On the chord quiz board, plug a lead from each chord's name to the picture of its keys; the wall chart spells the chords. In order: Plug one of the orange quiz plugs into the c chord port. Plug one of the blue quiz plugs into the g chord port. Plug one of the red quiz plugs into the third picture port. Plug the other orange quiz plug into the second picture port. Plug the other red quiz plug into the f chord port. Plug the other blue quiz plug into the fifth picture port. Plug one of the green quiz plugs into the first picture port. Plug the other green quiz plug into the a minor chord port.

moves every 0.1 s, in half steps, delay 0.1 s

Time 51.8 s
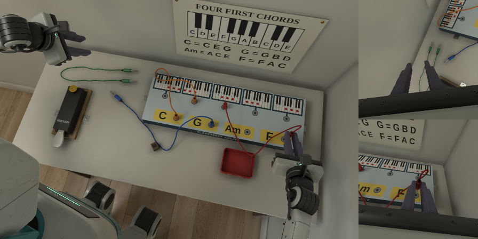C571 R583722310518556581598500478013e538679188 L417687375524587544535535413035e332656335

hold
R499510502
R499522502e501500503
R500530500e501500503
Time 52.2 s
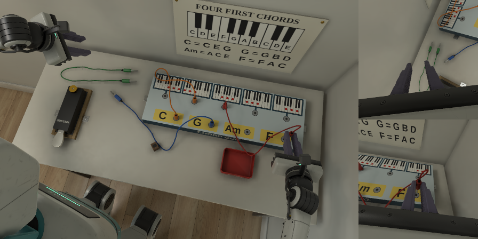C571 R583725311518556581598500478013e539679189 L417687375524587544535535413035e332656335

R500530500
R497536501499500502500
R498538499496500502500
R498540499494500501500
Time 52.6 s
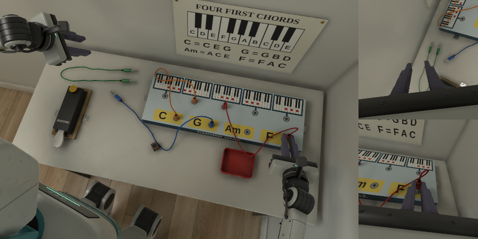C571 R583731310518556581598500478013e539680190 L417687375524587544535535413035e332656335

R498548499493500503500
R498552499
R498560499491498503500
R497562498
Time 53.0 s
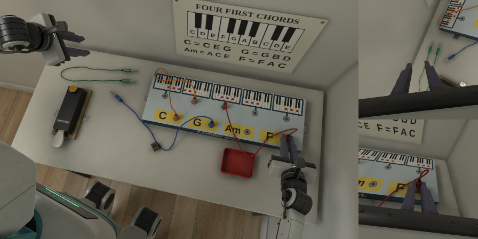C571 R584734311519555581598500478014e538682190 L416687375524586544535535413035e332656335

R497544498
R498524499493500503500
R498510499496500502500
R497500501
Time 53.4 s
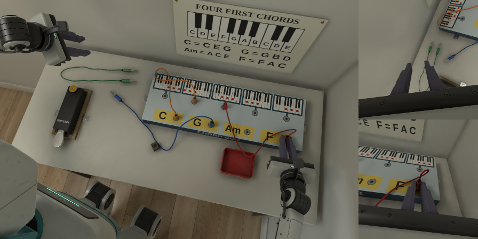C571 R583735311519555582598500478013e538682190 L417687375524587544535535413035e332656335

R497492501497498501500
R497496501
R497500501500500500500
R498502499
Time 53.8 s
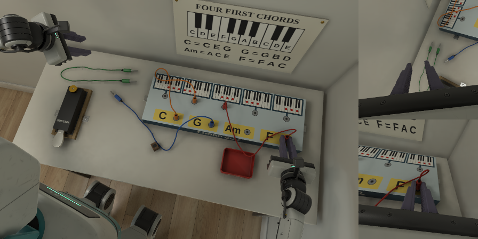C571 R583735311518556581598500478013e538682190 L417687375524587544535535413035e332656335

hold
hold
R498502499499500502522
hold
hold
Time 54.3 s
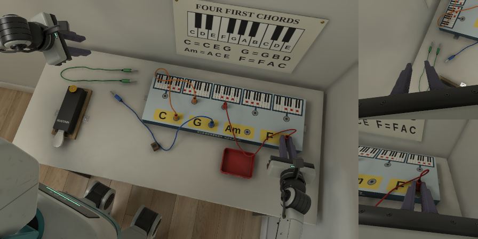C571 R583735311519555581597500478014e538682190 L417687375524587544535535413035e332656335

hold
hold
hold
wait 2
R489474466495494497500
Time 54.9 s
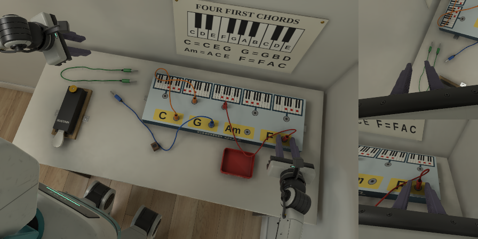C571 R583735310518556581598500478035e538682190 L417687375524587544535535413035e332656335

R473448433487490494500
R447432432486486495500
R423430450488482499500
R402436477498484513500
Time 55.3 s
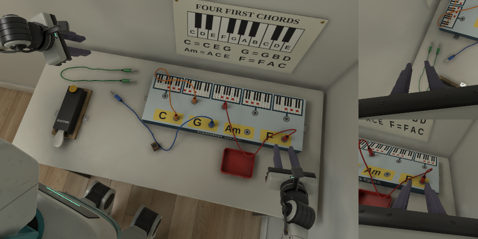C571 R570720297511562577599497489035e535667177 L417687375524587544535535413035e332656335

R385446502510488528500
R381456523517494543500
R380464534519500557500
R383472541520506567500
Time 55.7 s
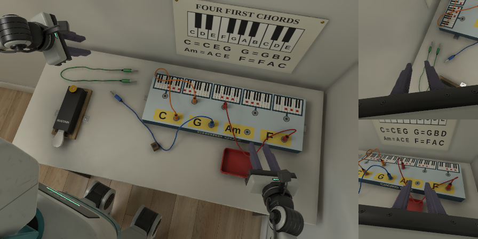C571 R547711301491554584596527493035e533663173 L417687375524587544535535413035e332656335

R386478543519506568500
R388484544513506569500
R388488547509506569500
R389492550506504569500
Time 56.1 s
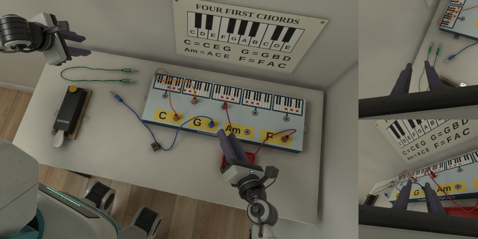C571 R521708311472535590568573493035e535668177 L417687375524587544535535413035e332656335

R390494551503504570500
R391498549498504571500
R393498551493504570500
R395500552490504568500
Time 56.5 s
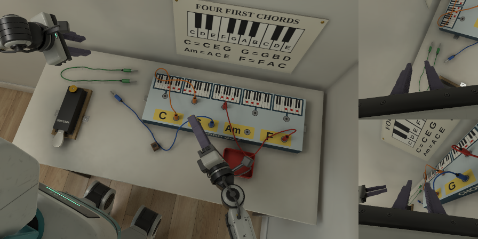C571 R497707322461517591520598490035e538682189 L417687375524587544535535413035e332656335

R393502551485504568500
R396508550479506566500
R396512550474506562500e488562586
R395516552467506560500e479558595
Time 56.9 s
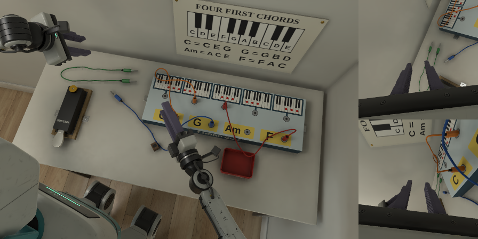C571 R473709334458510590469592476035e537697207 L417687375524587544535535413035e332656335

R397520551460508555500e475542604
R401524549453510548500
R407526548446510541500
R416528542440510527500
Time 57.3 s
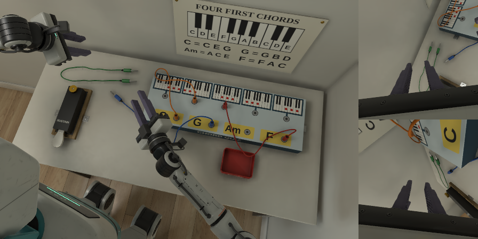C571 R451714345458525587436560452035e530702232 L417687375524587544535535413035e332656335

R429528534439510514500
R444526525441508506500
R455524520441506501500
R462526520441506498500
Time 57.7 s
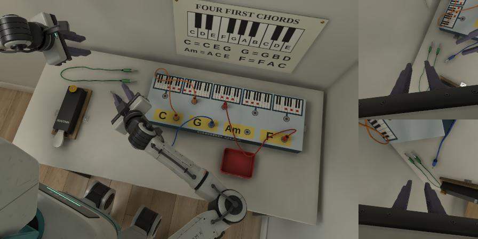C571 R436720352461563567428526435035e521691257 L417687375524587544535535413035e332656335

R466532518442506499500
R472550517448506501500
R480562515459506503500
R490544510479504503500
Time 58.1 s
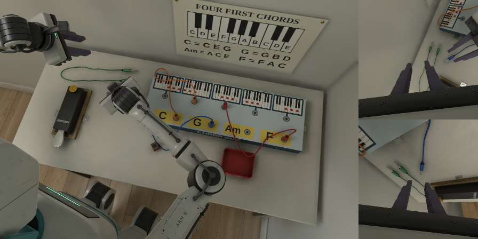C571 R431731356463583542426501433035e507685272 L417687375524587544535535413035e332656335

R498516503494502501500
hold
hold
R502534501500490500500
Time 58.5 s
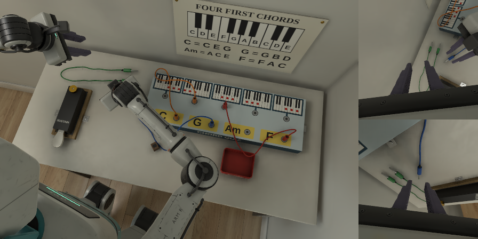C571 R431733356462583542426500433035e506686272 L417687375524587544535535413035e332656335

R502564501500480500500
R502564501500486500500
R502548501
R500530500
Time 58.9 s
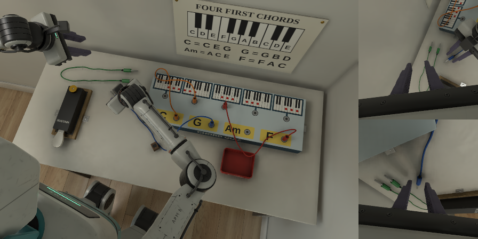C571 R431746356459583538432500427035e504692271 L417687375524587544535535413035e332656335

R500516500
R500506500
hold
R500502500500500500465
hold
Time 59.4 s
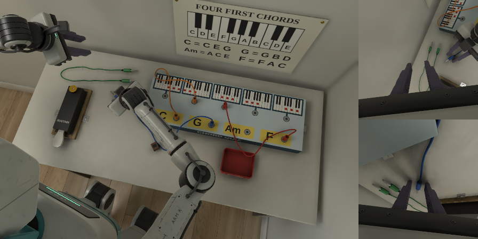C571 R431747356459583538432500427035e504693271 L417687375524587544535535413035e332656335

hold
hold
hold
hold
hold
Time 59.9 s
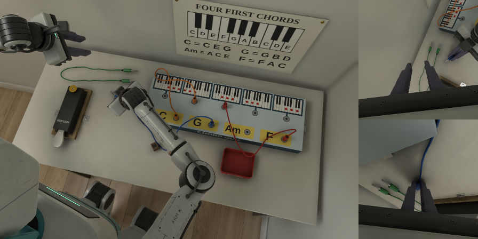C571 R431747356459583538432500427013e504694271 L417687375524587544535535413035e332656335

hold
R502466501
R506428499e512458508
R512400493500498500500
R523390484501494498500
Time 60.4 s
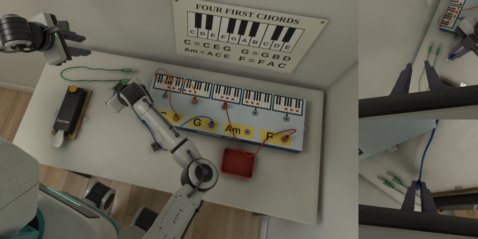C571 R432733356459583538432501427013e507686272 L417687375524587544535535413035e332656335

R540396469502484494500
R558408457503476488500
R576424452508470481500
R591440451511468476500e555454455
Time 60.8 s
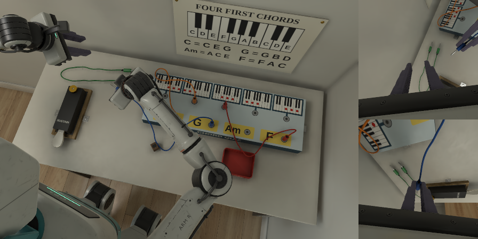C571 R445712347461585535446510417013e516676266 L417687375524587544535535413035e332656335

R603454456512470475500e556464446
R610464463515474474500
R615474470517478475500
R618482476518482474500
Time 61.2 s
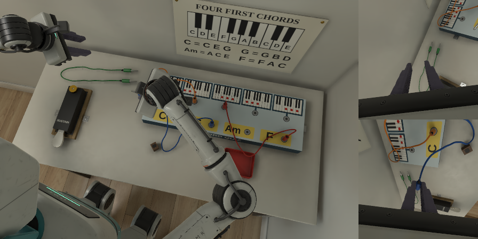C571 R469704338470587539467529410013e528670253 L417687375524587544535535413035e332656335

R621488483519486472500
R622492488517488471500
R622498491516492470500e530492438
R623502494516494470500
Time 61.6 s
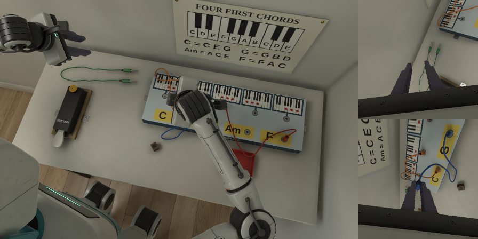C571 R496702335485586549484547413013e536670239 L417687375524587544535535413035e332656335

R623502497514496469500
R622506498512498465500
R622508498507500461500
R622510498504502459500
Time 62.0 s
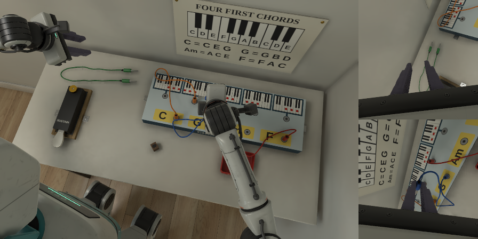C571 R527703335510582556502556417013e540670228 L417687375524587544535535413035e332656335

R623512497500502457500
R624514492494502455500e504494483
R622512488488504451500e500488500
R620512487484504445500
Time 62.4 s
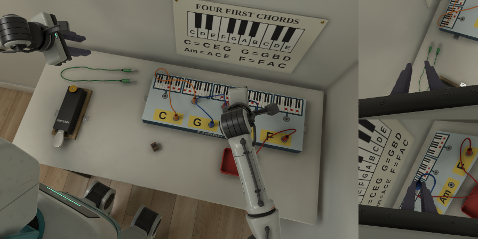C571 R551706333535578552518549415013e540669225 L417687375524587544535535413035e332656335

R616516489477504441500
R612520489471504439500
R606526490466504443500
R597536489464506449500
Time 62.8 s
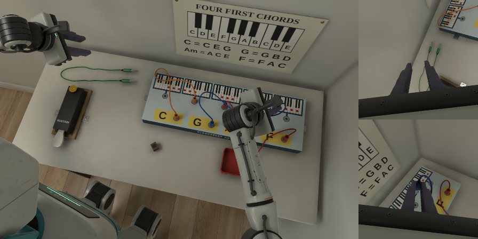C571 R577710330568564536531518407013e539670232 L417687375524587544535535413035e332656335

R571554492473506465500
R543564498485504483500
R520544499
hold
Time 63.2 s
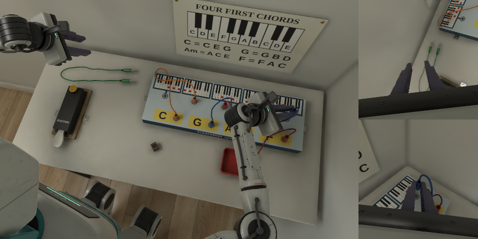C571 R588721329580555525530500405013e536675238 L417687375524587544535535413035e332656335

hold
hold
hold
hold
R500514500
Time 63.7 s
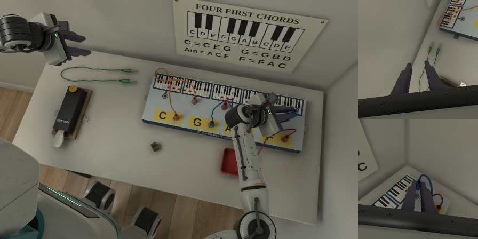C571 R588722329579556525530500405013e536675238 L417687375524587544535535413035e332656335

R498530499498500499500
R498536499
R500534500
R501534498499500502500
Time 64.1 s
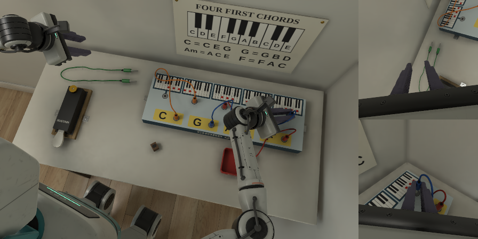C571 R588728329580555525530499405013e535678239 L417687375524587544535535413035e332656335

R501536498499500504500e498506503
R501540498498500506500e497504508
R498544499497500508500
R498554499
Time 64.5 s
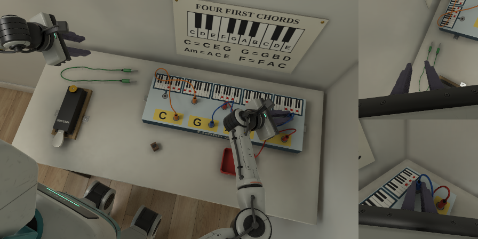C571 R588734329579556525530500404013e535679239 L417687375524587544535535413035e332656335

R498552499
R499546497
R499544497
R498530499495500507500
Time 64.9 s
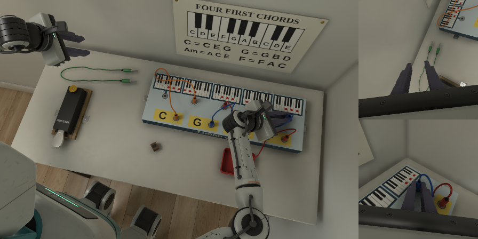C571 R588734329580555525529500404013e535680240 L416686375524586544535535413035e332656335

R498514499497500505500
R498504499498498503500
R498498499
R498500499499500502500
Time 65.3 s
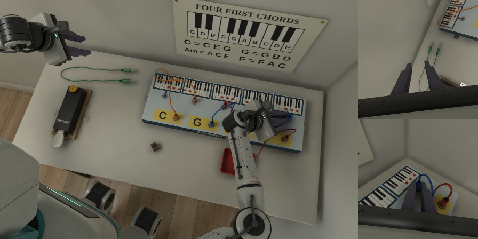C571 R588734329579556525530500405013e535680239 L417687375524587544535535413035e332656335

R500506500
hold
hold
hold
R498506499499500502523
